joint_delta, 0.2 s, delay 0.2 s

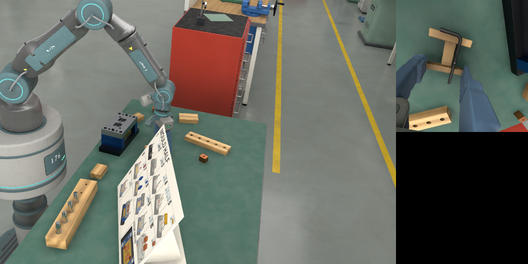R joints -17 40 105 9 38 -37, 531 176 25, -8 8 -99, -73 68 11, 68. Torso joints 195. Base. Camera 906 -1093 924, -14 83 -53, 97 23 11

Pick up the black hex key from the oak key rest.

R489496497475521352490 B500500500
